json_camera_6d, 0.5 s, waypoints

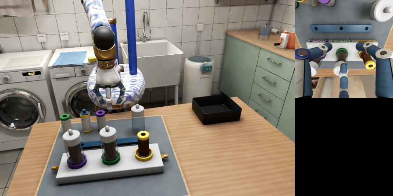R -143 19 866, 1 88 47, 92 17 -35, 58, tips 0 -37 147, 32 19 147, -32 18 146. Base. Camera 1507, -2 -88 -47
{"arm": {"position": [-0.143, 0.019, 0.866], "rotation": [0.387, -0.439, 0.811, 0.922, 0.174, -0.345], "gripper": 0.058, "thumb": [0.000, -0.037, 0.147], "index": [0.032, 0.019, 0.147], "middle": [-0.032, 0.018, 0.146]}, "base": [0.000, 0.000, 0.000]}

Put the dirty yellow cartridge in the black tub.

{"arm": {"position": [-0.033, 0.077, 0.800], "rotation": [0.386, -0.435, 0.814, 0.923, 0.167, -0.348], "gripper": 0.058, "thumb": [0.000, -0.037, 0.147], "index": [0.032, 0.019, 0.147], "middle": [-0.032, 0.019, 0.146]}, "base": [0.000, 0.000, 0.000]}
